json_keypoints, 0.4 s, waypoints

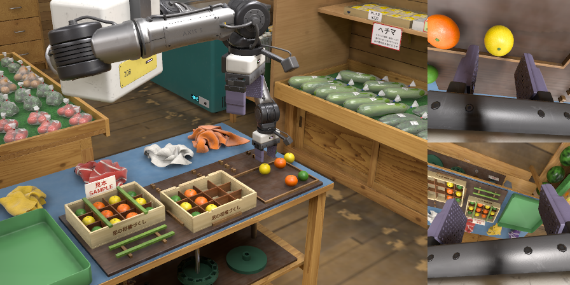R 537 -313 608, 0 0 -100, 0 -100 0, 94. L 352 427 89, 0 0 -100, -50 -86 0, 48. Base. Camera 901 -1306 1019, -36 82 -44, 92 40 0
{"right": {"points": [536.7, -313.0, 728.2, 536.7, -256.0, 608.2, 536.7, -370.0, 608.2]}, "left": {"points": [352.0, 426.7, 209.3, 335.1, 397.5, 89.3, 369.2, 456.1, 89.3]}, "base": [0.0, 0.0, 0.000]}

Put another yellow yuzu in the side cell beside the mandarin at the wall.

{"left": {"points": [352.4, 426.1, 171.5, 335.4, 396.9, 51.5, 369.6, 455.6, 51.6]}, "base": [-0.1, -0.2, 0.000]}
